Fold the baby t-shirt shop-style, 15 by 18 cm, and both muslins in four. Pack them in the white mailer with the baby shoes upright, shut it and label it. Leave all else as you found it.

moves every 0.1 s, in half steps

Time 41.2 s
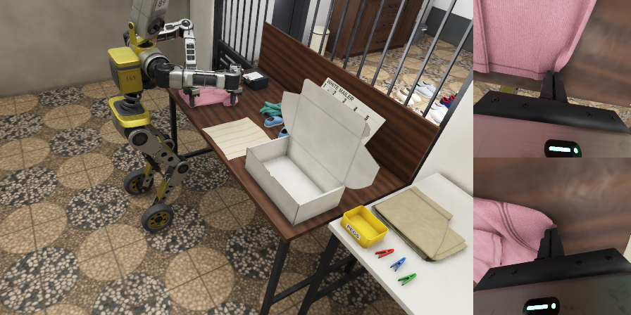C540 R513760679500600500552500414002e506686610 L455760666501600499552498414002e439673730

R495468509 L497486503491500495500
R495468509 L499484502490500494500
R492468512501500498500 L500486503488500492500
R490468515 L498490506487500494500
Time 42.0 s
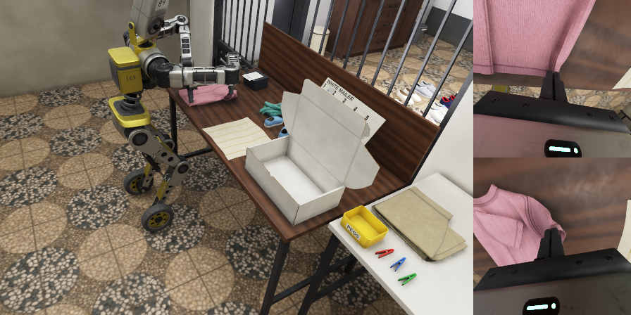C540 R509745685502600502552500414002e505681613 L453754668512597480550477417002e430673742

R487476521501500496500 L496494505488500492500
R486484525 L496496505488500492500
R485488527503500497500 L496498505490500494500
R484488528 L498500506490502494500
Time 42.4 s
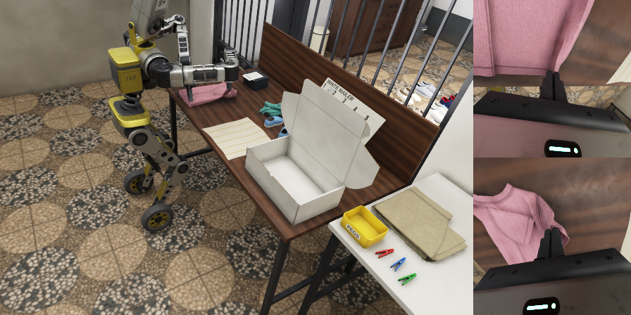C540 R506742690504600503552500414002e504679617 L453754669517595473549468419002e425674748

R484486528503500497500 L499500504490500494500
R485486527e493486523 L496498505490500494500
R485486527501500496500 L496498505490500494500
R485488524 L498498506490500494500
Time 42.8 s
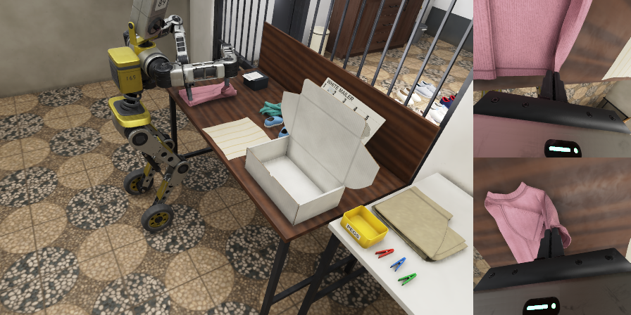C540 R502738697507600504552500414002e503676622 L452753670522591464547458422002e420677753

R490492515501500498500 L497500503493500496500
L500500500
hold
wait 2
R499502502
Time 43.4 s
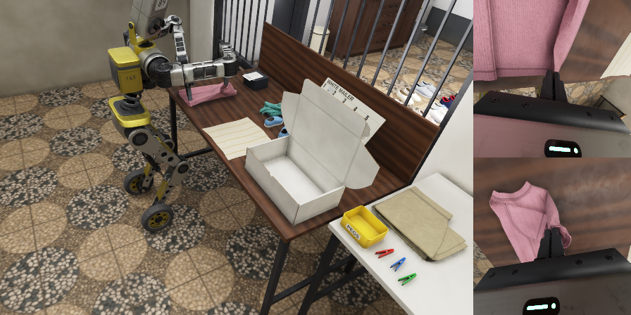C540 R501738698507600505551500414002e502676624 L452753670523590463546456423002e418678755

R495506512500500497500 L499502502496500499500
R488512524497500495500 L497502503491500495500
R482514530495500493500 L496504505490500494500
R482514530497500495500 L498504506490500494500
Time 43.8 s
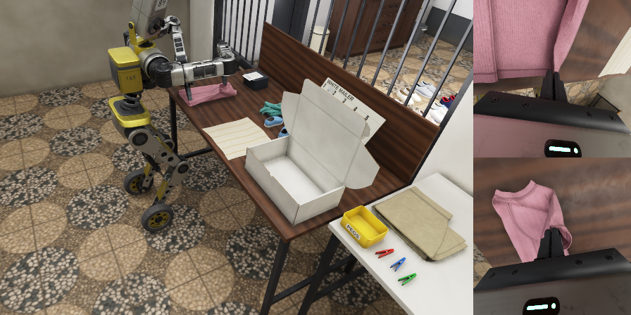C540 R499740702511599503551497414002e500677630 L451754671525587458545451425002e415680757

R484514528497500495500 L499502504490500494500
R482514527497500495500 L497502503490500494500e480506514
R482514527498500493500 L497502503490500494500
R485514527498502493500 L499502504490500494500
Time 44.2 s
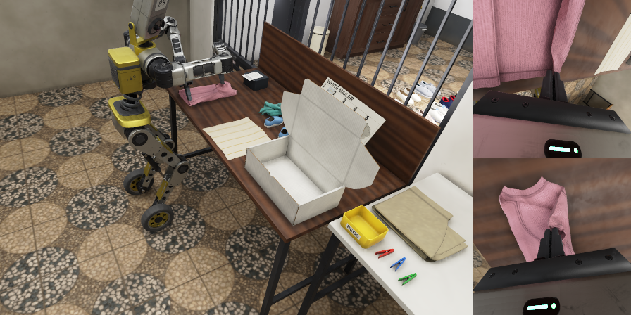C540 R495743707514599501551493414002e497678637 L451754672529583452543444429002e410682760

R486518525498502493500 L497504503491500495500
R487524521498500493500 L497506503491500495500
R490526518498500493500 L499506502491500495500
R490526518498500493500e481506528 L499504504491500495500
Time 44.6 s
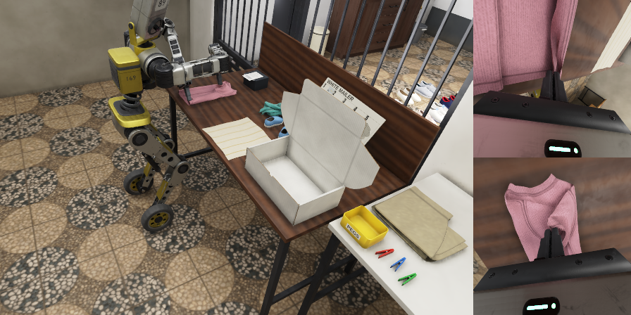C540 R492748713520598499550489414002e493681644 L451755672532578446540437433002e405686763

R490526518498500493500 L499504504491500495500
R490524518498502493500 L497504503491500495500
R490526518497502495500 L499504502491500495500
R490524515497500495500 L500504503491500495500
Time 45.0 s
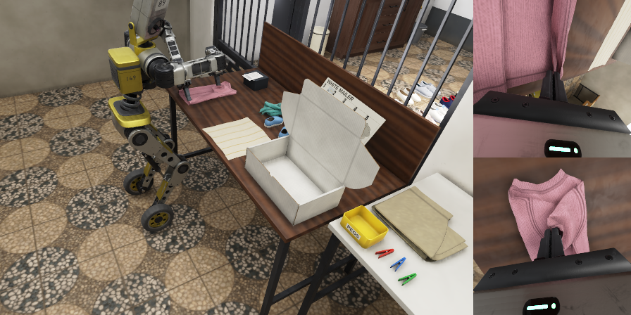C540 R490753716524597497548485414002e488683650 L450756673535573442538432437002e400688764

R492516509498500496500
L499502502498500499500
hold
hold
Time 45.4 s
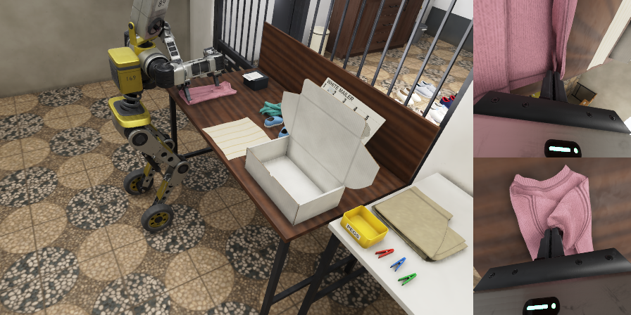C540 R489755718526596496548483414002e486684652 L450757673536571440536429439002e399689765

R500500503 L495500506
L492500512
R497500503 L491498516
R497500503 L491498516
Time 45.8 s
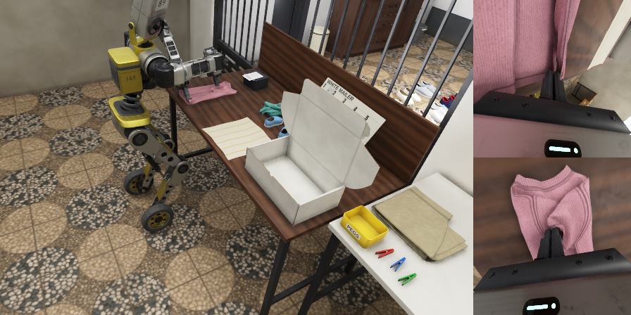C540 R489755719526596496548483414002e486684652 L449757676536571440536429439002e396688766

L494500510
hold
hold
hold
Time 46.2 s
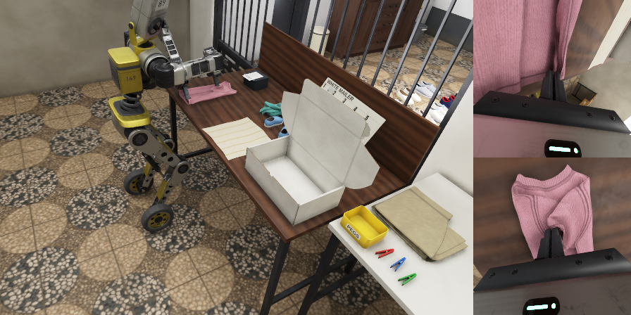C540 R489755719526596496548483414002e485685652 L448757677536571440536429439002e395687766

R500500500500500500510 L500500500500500500510
R500500500500500500506 L500500500500500500506
hold
hold
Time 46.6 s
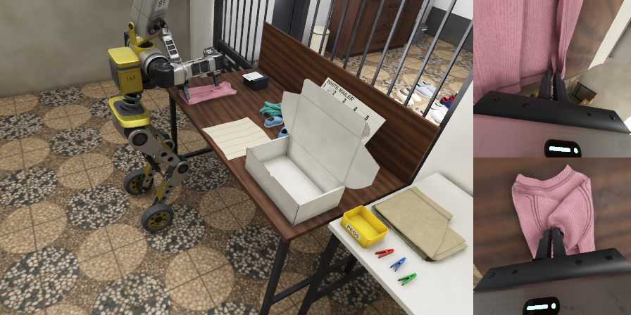C540 R489755719526596496548483414006e485685652 L448757677536571440536430439006e395687766

hold
hold
R500500500500500500506 L500500500500500500506
hold
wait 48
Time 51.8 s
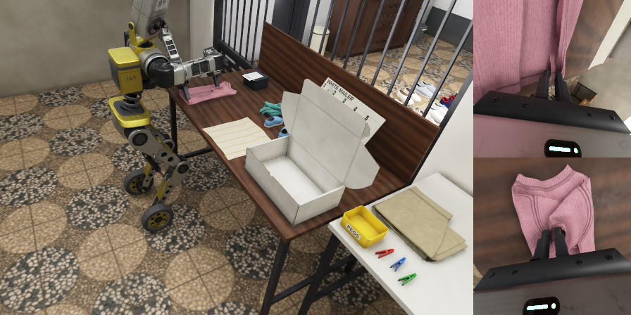C540 R489755719526596496548483414012e485685652 L448757677536571440536430439012e395687766

R500500500500500500506 L500500500500500500506
hold
hold
hold
R496498505503500500500 L499498504
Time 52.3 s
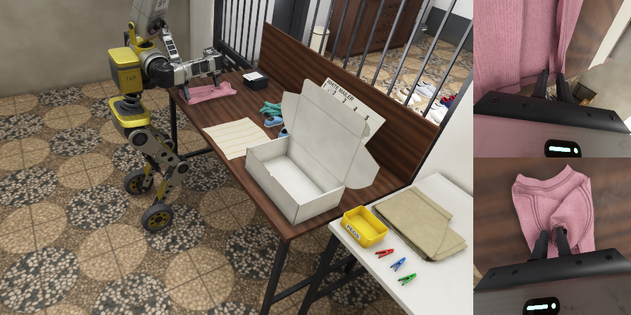C540 R489755719526596496548483414018e485685652 L448757677536571440536429439018e395687766

R490496515506498500500 L492496512503500503500
R486496519508498499500 L487496521507500504500
R483496520510498498500 L486494522507500504500
R483496520510498498503 L487494521506500505503e481484507
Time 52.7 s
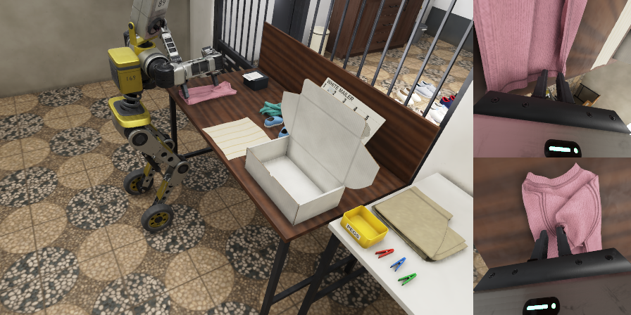C540 R486755722527596501548487413018e485684653 L446756680535573442537432437018e393682767

R483494522510498498500 L487494521506500505503
R488488516507498501500 L491488519510500506500
R496476507507498504500 L497476516519500511500
R504464501506498505506 L500466513525500514505
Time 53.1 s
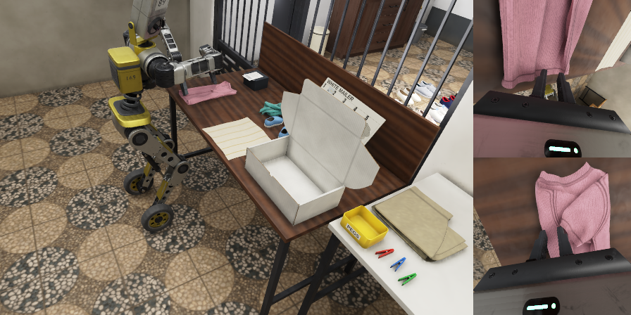C540 R483753726527596507550492414021e485683653 L444753684531579447541439432021e392677767

R506462500505498507500 L498464511527500515500
R503464500505498507503 L498464511527500515504
R503464500505498507500e510478488 L500464513527500515500e523468488
R512460492501500508503 L502462510524500515500e535444469
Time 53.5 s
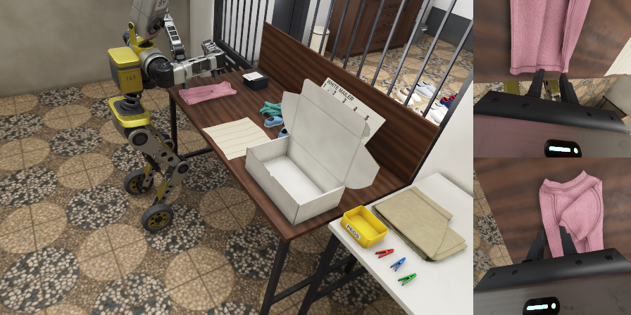C540 R484743726522597512551499414030e488679650 L444744687521592467547461421030e399666764

R524456478496500510500 L508458509522500514500e537428463
R534452466494500513500 L515456505522500511505
R534454464491500513500 L513458503519500511500
R533452465491500513505 L515456505519500511500
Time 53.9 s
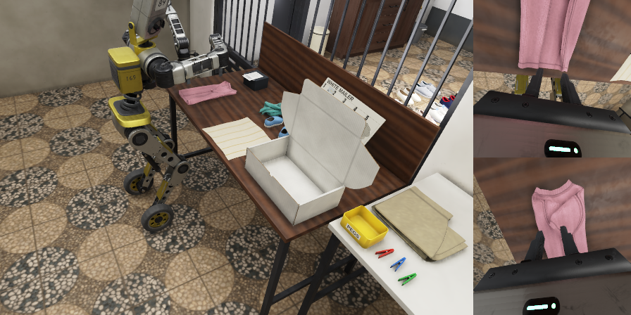C540 R490734721514599509551500414033e492674644 L445736689512597480550477417035e406653756

R536452465491500513500 L515454505519500511500
R537452463491500513500 L515454505519500511505
R536452465493500515500 L515454505519500511500
R526464473494500510500 L510466504515500510500
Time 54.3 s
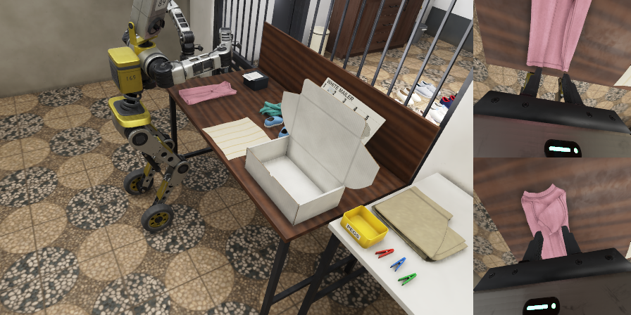C540 R498722712502600502551500414038e495671639 L449725690502600497552496414040e411646749

R512482486496500505500 L504484501
R501496498499500502503
hold
hold
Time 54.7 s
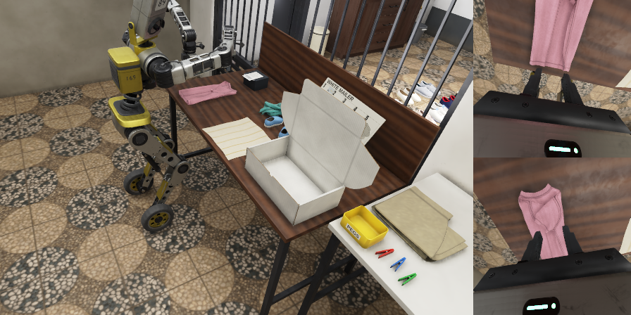C540 R500720710500600500552500414041e495670638 L449723690500600500551500414040e412644747

hold
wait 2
L498500493496498502500e498496499
L494500482490494502500e498496499
L489500470483488504500e499502502
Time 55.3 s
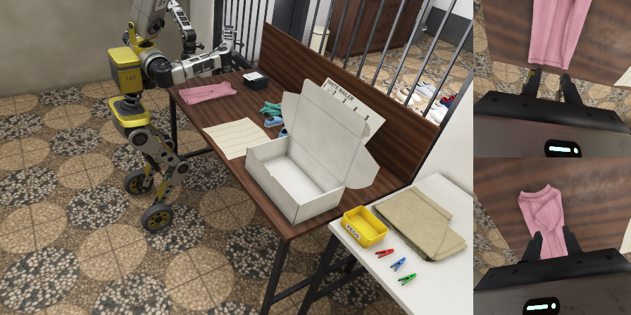C540 R500720710500600500552500414041e495670638 L449723688499600496553497415040e412644747

L485498456475484507500e498508506
L482492445468478512500e498510509
L481486433461472514500e496512510
L482478423456466517500e495516515
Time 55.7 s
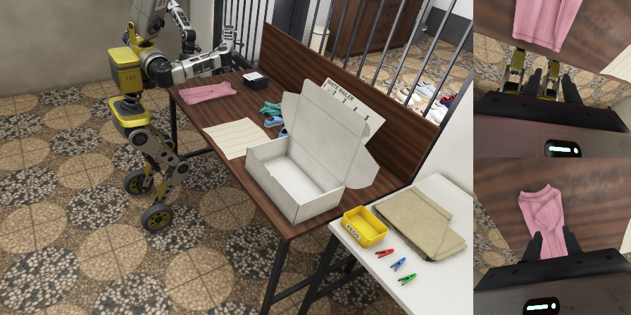C540 R500720710500600500552500414041e495670638 L445721676494596473567484428040e411646749

L485466416450460521500e494518516
L492452414447454525500e493520518
L501440416444448531500e493522518
L514428422442442537500e491524519
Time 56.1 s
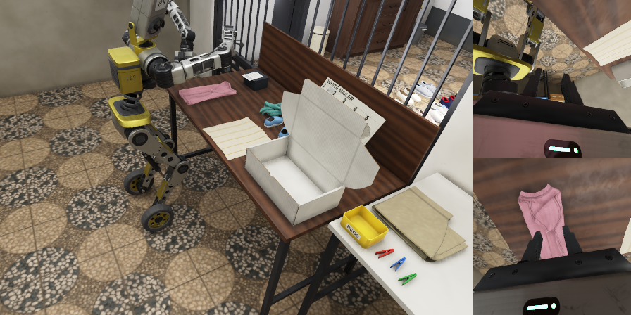C540 R500720710500600500552500414041e495670638 L443713660493580441587476458040e410650752

L528418434438438541500e489524519
L543412450437432548500e487526521
L559412469437428554500e487530521
L572418491439426558500e486532522
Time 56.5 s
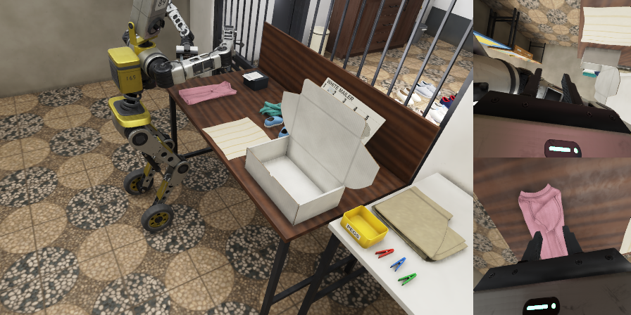C540 R500720710500600500552500414041e495670638 L451695647510545411599502512040e407655756

L585434515439424564500e486530519
L591452539441422568500
L589478559446422572500
L581504575446424575500
